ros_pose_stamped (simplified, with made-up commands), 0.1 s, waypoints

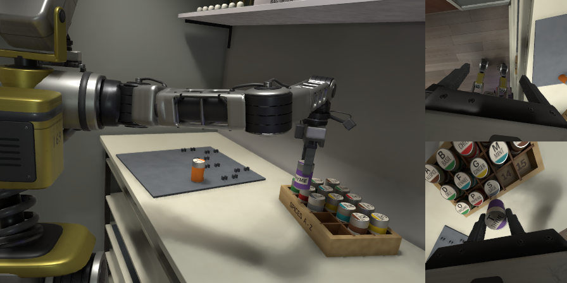R 92 -663 165, 0 0 -100, -96 29 0, 42. L 402 37 272, 0 0 -100, 0 -100 0, 110. Base. Camera -685 -275 444, 95 -16 -27, -14 -99 10
right_pose: {position: {x: 0.0916, y: -0.6632, z: 0.1648}, orientation: {x: -0.598, y: 0.802, z: 0.000, w: 0.002}}
right_gripper: {position: 0.0420}
left_pose: {position: {x: 0.4020, y: 0.0371, z: 0.2721}, orientation: {x: 1.000, y: 0.000, z: 0.000, w: 0.001}}
left_gripper: {position: 0.1100}
base: {forward: 0.0000, left: 0.0000, turn_left: 0.000}

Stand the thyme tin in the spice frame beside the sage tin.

right_pose: {position: {x: 0.0351, y: -0.7023, z: 0.1653}, orientation: {x: -0.439, y: 0.899, z: -0.003, w: -0.001}}
right_gripper: {position: 0.0361}
left_pose: {position: {x: 0.4020, y: 0.0374, z: 0.2717}, orientation: {x: 1.000, y: 0.000, z: 0.000, w: 0.000}}
base: {forward: 0.0000, left: 0.0000, turn_left: 0.001}
